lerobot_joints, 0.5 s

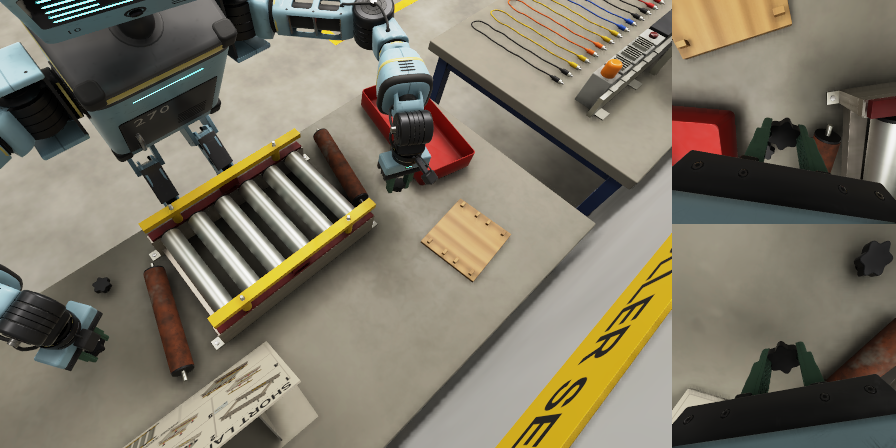R joints 123 72 -98 103 89 -85 -4, 481 -426 863, 0 0 -100, -57 82 0, 33. L joints 127 44 -104 78 -84 83 11, 602 326 881, 1 1 -100, -37 -93 -1, 33. Torso joints 367. Base. Camera 923 -191 1716, -35 34 -87, 65 76 3
{"right_j1.pos": 122.8, "right_j2.pos": 71.6, "right_j3.pos": -98.2, "right_j4.pos": 102.9, "right_j5.pos": 89.5, "right_j6.pos": -84.5, "right_j7.pos": -3.6, "right_grip.pos": 30, "left_j1.pos": 127.5, "left_j2.pos": 44.4, "left_j3.pos": -104.0, "left_j4.pos": 78.4, "left_j5.pos": -83.7, "left_j6.pos": 82.5, "left_j7.pos": 11.1, "left_grip.pos": 30, "t1.pos": 367.3, "forward.pos": 0.0, "left.pos": 0.0, "turn_left.pos": 0.0}

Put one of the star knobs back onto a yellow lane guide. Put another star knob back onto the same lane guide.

{"right_j1.pos": 128.6, "right_j2.pos": 57.9, "right_j3.pos": -97.4, "right_j4.pos": 99.4, "right_j5.pos": 94.0, "right_j6.pos": -89.2, "right_j7.pos": -48.4, "right_grip.pos": 21, "left_j1.pos": 137.0, "left_j2.pos": 34.8, "left_j3.pos": -105.9, "left_j4.pos": 76.4, "left_j5.pos": -75.5, "left_j6.pos": 87.7, "left_j7.pos": 74.6, "left_grip.pos": 21, "t1.pos": 365.1, "forward.pos": 0.1, "left.pos": 0.0, "turn_left.pos": 0.0}
